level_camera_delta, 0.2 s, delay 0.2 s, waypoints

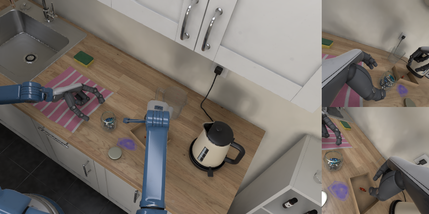R 85 1101 641, 0 100 0, 14 0 99, 15, tips 22 41 177, 22 92 178, 9 63 103, -14 57 93, -31 56 83. L -187 1148 740, 76 51 -40, -46 0 -89, 95, tips 22 -8 176, 34 -124 178, 9 -125 178, -14 -57 93, -30 -57 82. Camera 1232, 10 83 56, 99 -12 0

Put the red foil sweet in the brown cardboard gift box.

R501474500500500501499t500500500i500500500m500499501r500501499l500500501 L484485508500500501499t500500500m500500500r500500500l501501502
